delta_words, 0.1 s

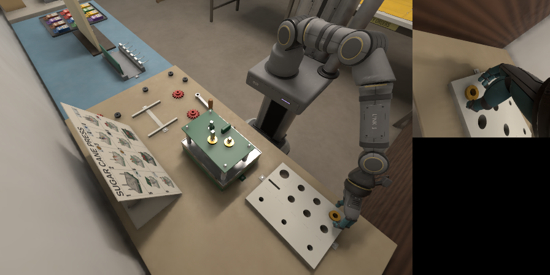R 435 668 132, -1 100 0, -36 0 -93, 50, tips 13 7 105, 18 70 106, 4 69 105. Base. Camera 718, 0 83 55, 100 1 0

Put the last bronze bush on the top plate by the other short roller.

R down 16 tipaway 0 close 8t500504500i500496500m500495500 B500500500
